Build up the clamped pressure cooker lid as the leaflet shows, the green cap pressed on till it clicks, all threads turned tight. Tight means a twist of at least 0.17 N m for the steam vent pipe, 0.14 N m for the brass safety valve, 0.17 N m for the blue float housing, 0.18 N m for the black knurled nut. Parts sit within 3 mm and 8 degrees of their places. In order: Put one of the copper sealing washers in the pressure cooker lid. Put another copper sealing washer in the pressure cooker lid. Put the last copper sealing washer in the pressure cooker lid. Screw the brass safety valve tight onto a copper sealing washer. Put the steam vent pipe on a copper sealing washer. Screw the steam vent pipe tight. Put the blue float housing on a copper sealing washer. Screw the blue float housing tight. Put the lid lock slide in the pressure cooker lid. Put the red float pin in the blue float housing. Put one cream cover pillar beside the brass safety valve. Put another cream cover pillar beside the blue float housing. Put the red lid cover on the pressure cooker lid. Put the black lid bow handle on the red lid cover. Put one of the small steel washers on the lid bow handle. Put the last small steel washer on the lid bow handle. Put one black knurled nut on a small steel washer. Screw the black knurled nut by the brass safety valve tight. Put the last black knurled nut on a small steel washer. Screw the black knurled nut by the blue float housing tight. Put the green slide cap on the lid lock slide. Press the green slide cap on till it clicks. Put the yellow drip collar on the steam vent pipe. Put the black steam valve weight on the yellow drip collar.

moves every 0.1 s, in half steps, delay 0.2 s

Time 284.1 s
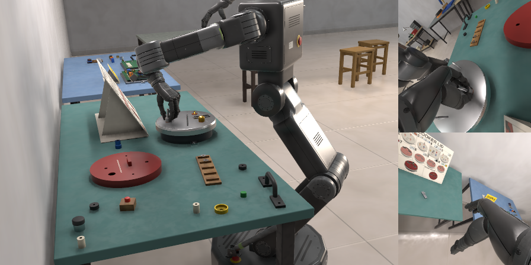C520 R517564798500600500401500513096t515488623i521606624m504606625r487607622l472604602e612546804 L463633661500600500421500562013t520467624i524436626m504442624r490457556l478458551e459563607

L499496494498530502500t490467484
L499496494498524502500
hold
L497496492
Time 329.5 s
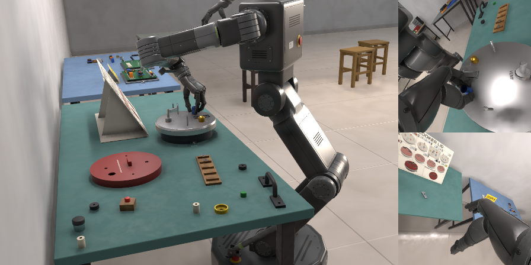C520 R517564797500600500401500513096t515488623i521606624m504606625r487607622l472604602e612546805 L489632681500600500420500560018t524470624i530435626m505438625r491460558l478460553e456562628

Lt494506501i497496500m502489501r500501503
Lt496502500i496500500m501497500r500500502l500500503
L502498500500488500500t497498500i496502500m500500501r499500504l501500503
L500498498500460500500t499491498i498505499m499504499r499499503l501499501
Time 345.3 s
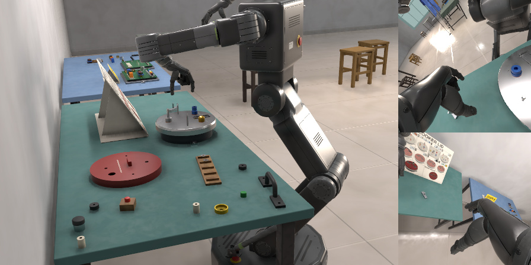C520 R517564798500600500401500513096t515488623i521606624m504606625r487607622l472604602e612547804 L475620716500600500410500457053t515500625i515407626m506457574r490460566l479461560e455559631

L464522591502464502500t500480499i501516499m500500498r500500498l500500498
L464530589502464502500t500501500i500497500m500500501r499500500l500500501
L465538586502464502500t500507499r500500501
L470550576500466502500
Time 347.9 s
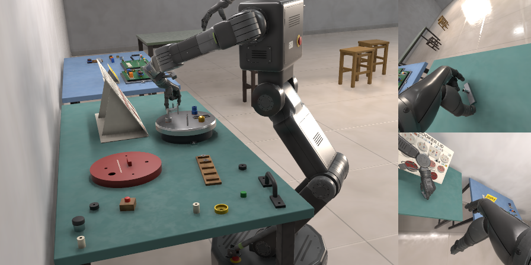C520 R517564798500600500401500513096t515488623i521606624m504606625r487607622l472604602e612546804 L462647751501600500443500418049t515497624i515410626m506457574r490460566l479461560e468574663

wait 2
Lt500495500i500501499
Lt500493500i500503499
Lt500493500i500504500
L502498498t500495500i500506500
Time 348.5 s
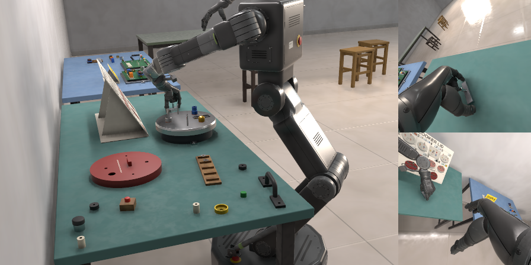C520 R517564797500600500401500513096t515488623i521606624m504606625r487607622l472604602e612546804 L462649751500600500443500418047t515496624i515410626m506457574r490460566l479461560e469576664

Lt500495500i500506500
Li500505500
Lt500498500
Lt501491500i501511500m500500498r500500498l500500498
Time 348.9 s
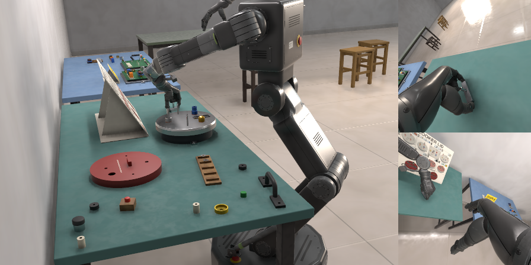C520 R517564798500600500401500513096t515488623i521606624m504606625r487607622l472604602e612546804 L462650751500600500443500418037t515489624i515417625m506457574r490460566l479461560e469576664

Lt501483498i501518498m500500497r500500497l501500497
Lt501481498i501518498m500500497r500500497
Lt501479497i502519497m500500497r500500497l501499497
Lm500500497r500500497
Lm500500497r500500497l500500498
Lm500500497r500500497l500500498
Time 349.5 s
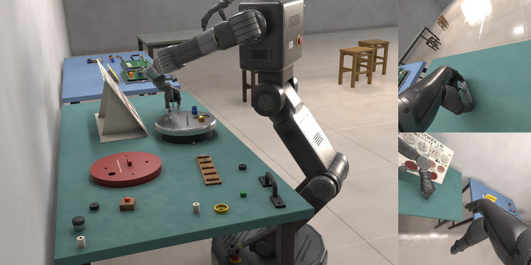C520 R517564798500600500401500513096t515488623i521606624m504606625r487607622l472604602e612546805 L462650751500600500443500418035t515488624i515418625m506456570r490460562l479460556e469576664

hold
Lm501500497r500499497l500499498
L500486498
L502466496500502500500t502480497m500500497l500499498
L503440492500506500500m500499498r499499499
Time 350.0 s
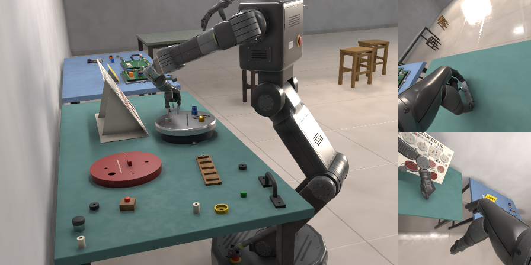C520 R517564798500600500401500513096t515488623i521606624m504606625r487607622l472604602e612546805 L462650751500600500443500418035t515487624i515418625m506456566r490460558l479460553e469576664

L506418483500508500500e467450473
L513406468500512500500e461440458
L520406447500516500500r500498499l500499500e459442442
L529414430500518500500e464450430
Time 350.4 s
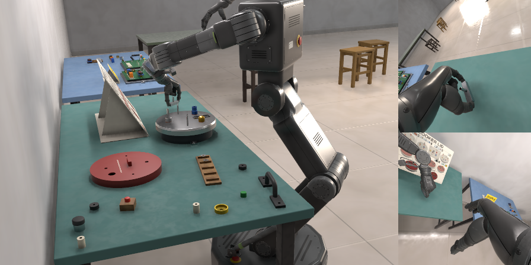C520 R517564798500600500401500513096t515488623i521606624m504606625r487607622l472604602e612546805 L462639750500600500440500420036t515487624i515418625m507456563r490459557l478459551e465570660

L535426416500520500500e469460419
L538440407500522498500e475466418
L541454401500522498500e481472418
L543462399500522498500
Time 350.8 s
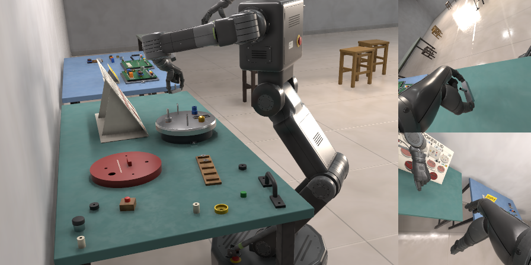C520 R517564797500600500401500513096t515488623i521606624m504606625r487607622l472604602e612546804 L467622737499600500431500427036t515487624i515418625m507455563r490457556l478458551e458560646

L545470396498522498500
L545478394498522498500
L544484392500524498500e503490417
L544492392500524498500e507490417
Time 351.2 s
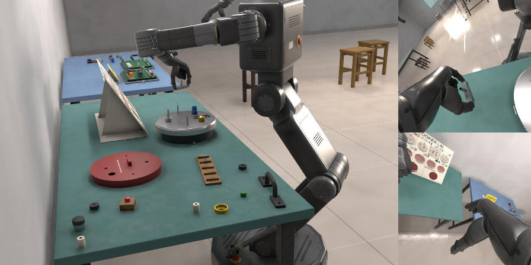C520 R517564797500600500401500513096t515488623i521606624m504606625r487607622l472604602e612546804 L476614717499600500421500439036t515487624i515418625m507455563r490457556l478458551e455555629

L546498390500524498500
L546506392498522498500
L544514392498524498500
L541524399500522500500
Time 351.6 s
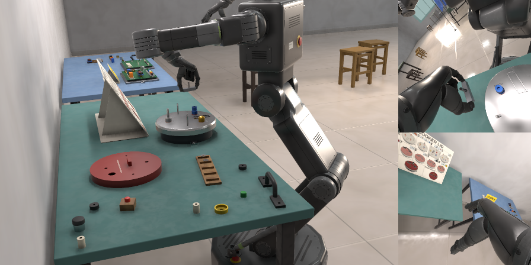C520 R517564797500600500401500513096t515488623i521606624m504606625r487607622l472604602e612547805 L485613696500600501412500452036t515487624i515418625m507455563r490457556l478458551e456553611

L536534409500520500500e525508437
L531542430500516498500e521512455
L519548456498512498500e512516479
L511540475498508498500e505516493
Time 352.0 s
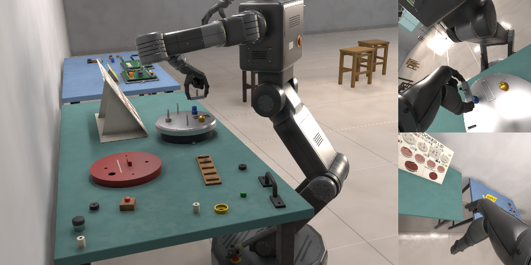C520 R517564797500600500401500513096t515488623i521606624m504606625r487607622l472604602e612547804 L493617676499600501406500466036t515487624i515418625m507455563r490457556l478458551e461555596

L503522490
L500504496500502500500
hold
hold
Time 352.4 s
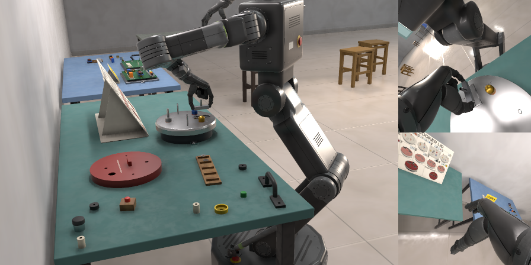C520 R517564797500600500401500513096t515488623i521606624m504606625r487607622l472604602e612547804 L496625670500600500404500472036t515487624i515418625m507455563r490457556l478458551e463557593

hold
L498500500
hold
L498500500
hold
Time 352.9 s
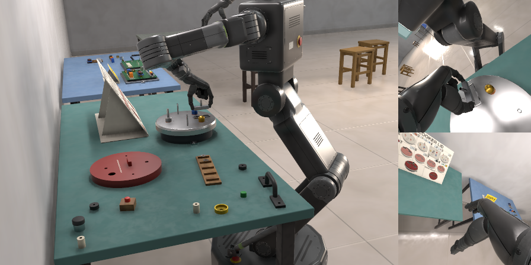C520 R517564797500600500401500513096t515488623i521606624m504606625r487607622l472604602e612547805 L496625670500600500404500472036t515487624i515418625m507455563r490457556l478458551e463557593

hold
hold
L498508496507500505500
L497518494515500510500
L501522492519500512500
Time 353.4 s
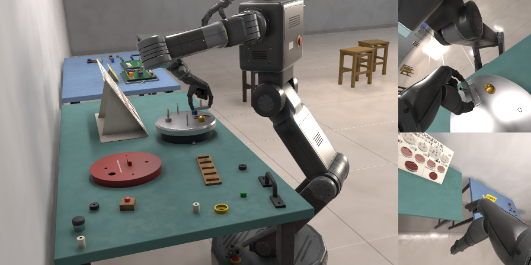C520 R517564797500600500401500513096t515488623i521606624m504606625r487607622l472604602e612547805 L496625670500600500404500472036t515487624i515418625m507455563r490457556l478458551e462557593

L503520494519498512500
L503516494517498512500
L503512494515500510500
L502508496509500507500
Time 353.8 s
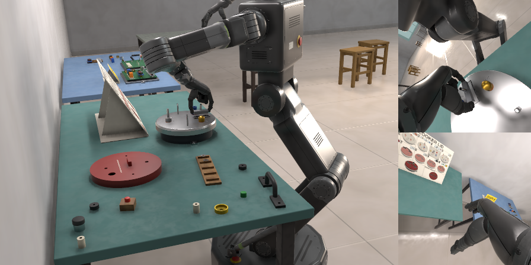C520 R517564797500600500401500513096t515488623i521606624m504606625r487607622l472604602e612547805 L495630669492599513404496471036t515487624i515418625m507455563r490457556l478458551e466559587

L502506498
L506504495
L508502495500500498500
L504500498491500493500
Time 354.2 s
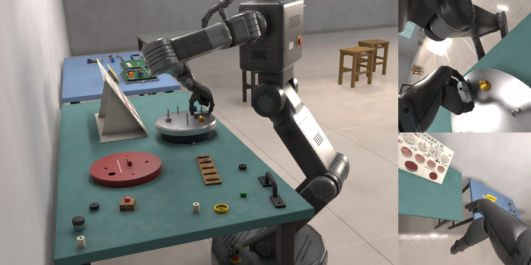C520 R517564797500600500401500513096t515488623i521606624m504606625r487607622l472604602e612547804 L496631669487598518405493470036t515487624i515418625m507455563r490457556l478458551e468559584

L498502502480502486500
L495504507474502483500
L495504507476502483500
L494502505485500490500
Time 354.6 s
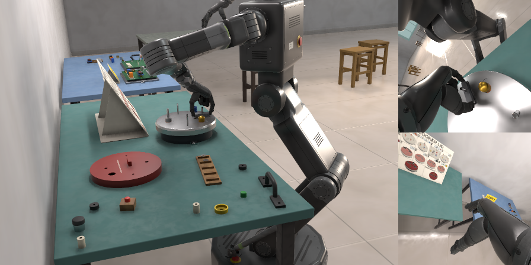C520 R517564797500600500401500513096t515488623i521606624m504606625r487607622l472604602e612547804 L496632669494599510404497472036t515488624i515418625m507455563r490457556l478458551e466560587

Lt502485499i501514499
L498498500498500500500t500495500i500505500
Lt499500500i500499500
Lt499501500i500499500
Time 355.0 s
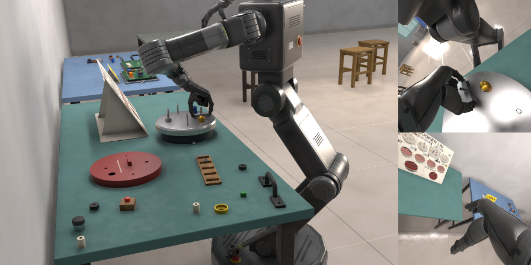C520 R517564797500600500401500513096t515488623i521606624m504606625r487607622l472604602e612547805 L496632669500600500404500472036t516488624i515418625m507455563r490457556l478458551e463561593

Lt500502500i500499500
Lt500502500i500498500
L500498498t500506500i500495500m500500502r500501501l500501501
Lt500507500i500494500m500501506r500501502l500500503
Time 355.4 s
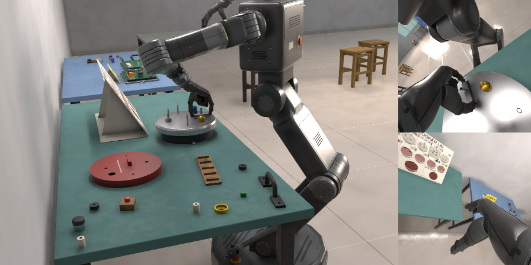C520 R517564797500600500401500513096t515488623i521606624m504606625r487607622l472604602e612547804 L496632669500600500404500472040t515490625i515416625m507455563r490457556l478458551e463561594

Lt500505500m500502507r500502506l500501504
L500494498m500501507r500501504l501502506
L500472498m499500505r500503504e498480498
L500446500r500502503l500500502
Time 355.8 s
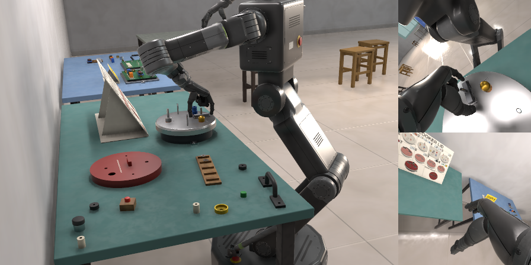C520 R517564797500600500401500513096t515488623i521606624m504606625r487607622l472604602e612547804 L496632669500600500404500472048t515497625i515410625m507457570r490459560l478459555e463561594

L500420500r500501503l500500502
L500412498
L500436498m500500501
Lr500499501
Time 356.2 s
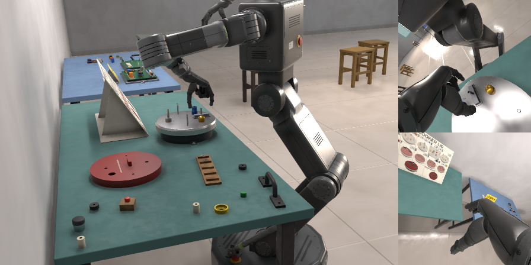C520 R517564797500600500401500513096t515488623i521606624m504606625r487607622l472604602e612546804 L496621669500600500404500472049t515497625i515410625m506457574r490461564l478460559e463556592

Lr500499501l501501500
Lr500499501
hold
B500500502
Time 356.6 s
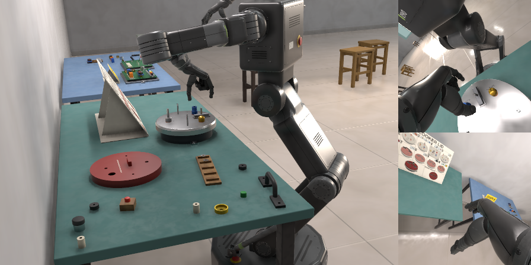C520 R517564797500600500401500513096t515488623i521606624m504606625r487607622l472604602e612547804 L496615669500600500404500472049t515497625i515410625m506457574r490460566l479461559e463553591

B500500510
B500500522
B500500535
L498498498 B501500545
B501500555
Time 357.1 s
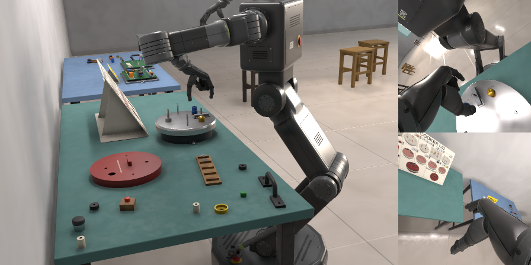C520 R514564796500600500400500510096t515488623i521606624m504606625r487607622l472604602e608546806 L496615667500600500405500469049t515497625i515410625m506457574r490460566l479461559e465553588

B501500562
B500500570
B500500575
B501500578
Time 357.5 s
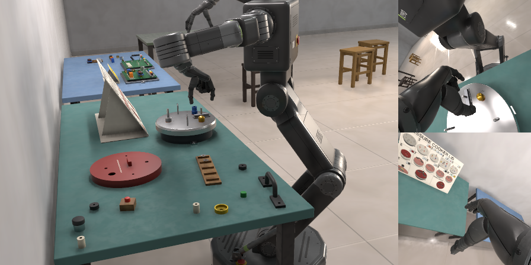C520 R495564787500600500400500494096t515488623i521606624m504606625r487607622l472604602e587547811 L498615657500600500411500455049t515497625i515410625m506457574r490460566l479461559e480553574

B501500580
B501500579
B500500576
B500500574
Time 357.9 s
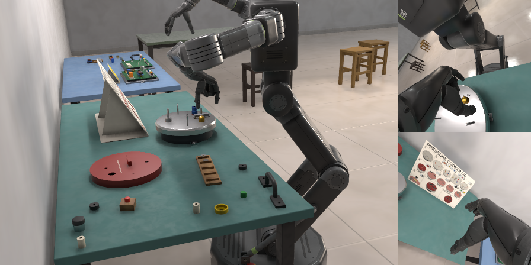C520 R472564768500600500404500472096t515488623i521606624m504606625r487607622l472604602e556547813 L504615642500600500423500436049t515497625i515410625m506457574r490460566l479461559e505553557

B501500566
B501500558
B500500549
B500500539
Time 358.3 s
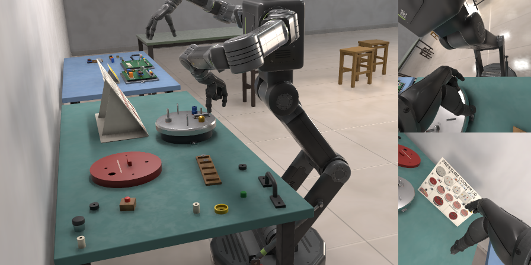C520 R454564746500600500412500452096t515488623i521606624m504606625r487607622l472604602e526547808 L512615630500600500439500421049t515497625i515410625m506457574r490460566l479461559e531553547

B500500529
B500500517
hold
hold
